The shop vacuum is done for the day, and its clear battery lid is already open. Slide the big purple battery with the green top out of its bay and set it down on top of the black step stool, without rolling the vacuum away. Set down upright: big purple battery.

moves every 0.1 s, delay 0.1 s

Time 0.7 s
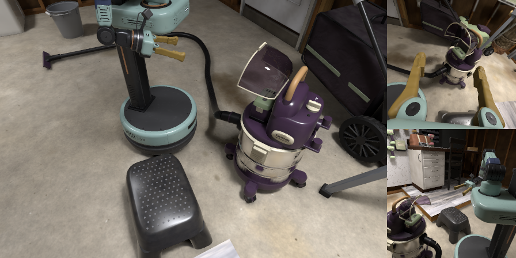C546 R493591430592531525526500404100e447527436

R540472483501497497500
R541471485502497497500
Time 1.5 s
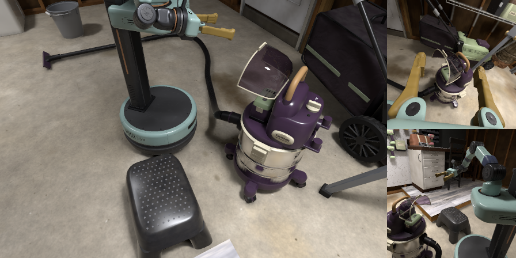C546 R527567420591524534535501406100e470519437

R534474496500499497500
R527479498500500497500
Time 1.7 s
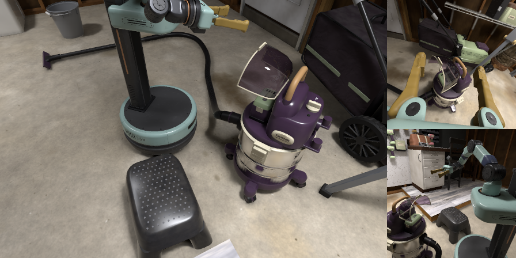C546 R533563419591523535536501407100e472518438

R517486499
R508493499501500498500
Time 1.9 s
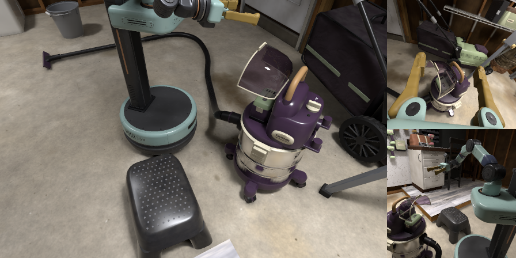C546 R538559419591522536536500407100e475517439

hold
hold
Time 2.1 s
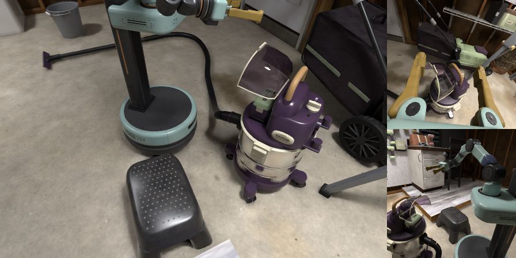C546 R539558419591521536537500407100e476517439

R499500500500501500500
hold
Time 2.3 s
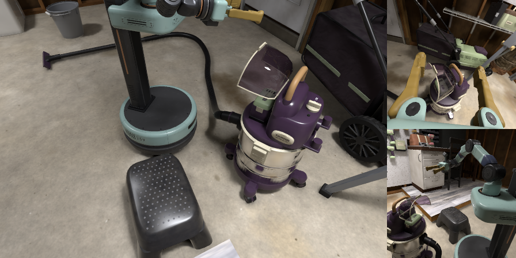C546 R539558419591521536537500407100e476518439

hold
hold
